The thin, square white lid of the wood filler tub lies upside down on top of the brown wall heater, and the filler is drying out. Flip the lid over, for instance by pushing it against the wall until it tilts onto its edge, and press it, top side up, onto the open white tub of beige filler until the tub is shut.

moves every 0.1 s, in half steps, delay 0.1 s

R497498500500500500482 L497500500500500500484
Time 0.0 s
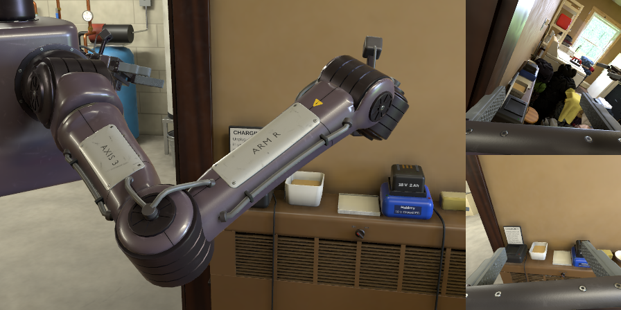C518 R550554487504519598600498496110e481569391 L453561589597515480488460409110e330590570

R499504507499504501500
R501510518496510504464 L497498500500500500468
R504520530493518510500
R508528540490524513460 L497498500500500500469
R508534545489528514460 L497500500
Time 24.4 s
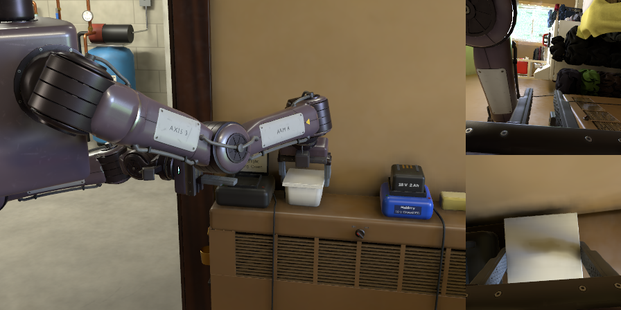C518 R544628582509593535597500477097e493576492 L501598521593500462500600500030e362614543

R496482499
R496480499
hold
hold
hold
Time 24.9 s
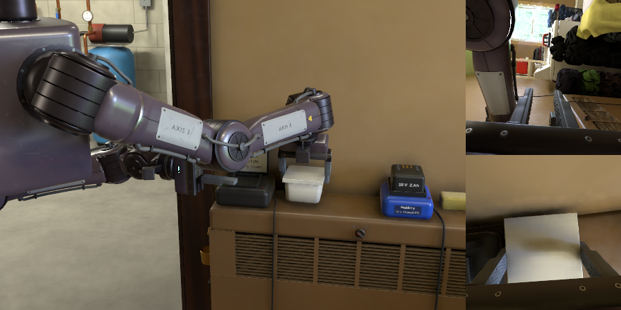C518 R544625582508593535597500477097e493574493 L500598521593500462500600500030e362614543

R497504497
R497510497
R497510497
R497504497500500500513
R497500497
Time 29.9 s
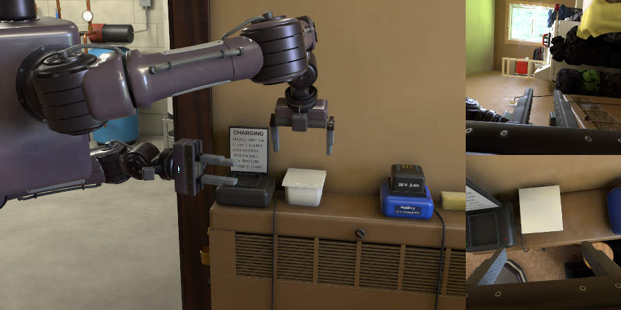C518 R539599560508593535597500477110e515528464 L501598521593500462500600500030e362614543

hold
hold
hold
hold
hold
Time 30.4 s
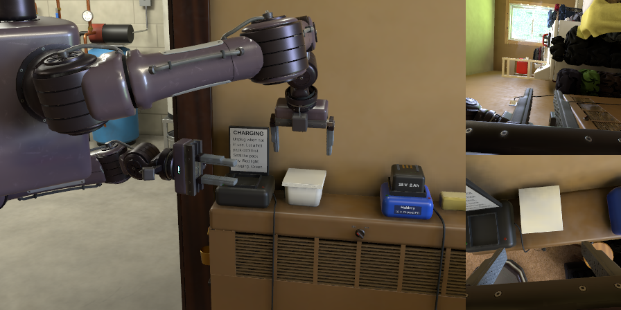C518 R539599560508593535597500477110e515528464 L501598521593500462500600500030e362614543

done
